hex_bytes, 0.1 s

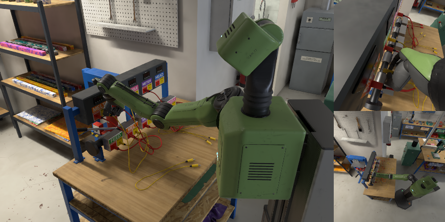R -302 645 1165, -45 89 -4, 61 33 72, 1, tips 17 35 106, 19 55 108, 7 45 62, -10 44 55. Base. Camera 855, -2 47 88, 100 3 0

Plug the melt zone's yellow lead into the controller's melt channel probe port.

8167FD80B80E802807FF6800800800800800800800800800800800800800800800
